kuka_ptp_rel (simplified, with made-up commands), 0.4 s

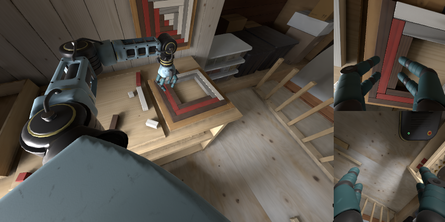R joints 118 98 -99 135 101 -106 -51, 309 -350 210, 0 0 -100, 0 100 0, 112, tips 19 -66 131, 19 66 131, -19 66 131, -19 -66 131. L joints 85 63 -90 91 -92 86 10, 498 350 94, 0 0 -100, 95 -31 0, 35, tips 18 25 131, 19 -26 131, -19 -25 131, -19 26 131. Torso joints 603. Base. Head 38 55. Camera 107 45 552, 45 35 -82, 61 -79 0

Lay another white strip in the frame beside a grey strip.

R: PTP_REL {A1 0.11, A2 0.04, A3 0.13, A4 0.30, A5 0.14, A6 -0.12, A7 0.28}
L: PTP_REL {A1 -0.01, A2 0.30, A3 0.02, A4 0.24, A5 0.03, A6 -0.07, A7 -0.06}
L: GRIP(34.5)
SET_base({forward 65.7, left -68.6, turn_left 13.14})
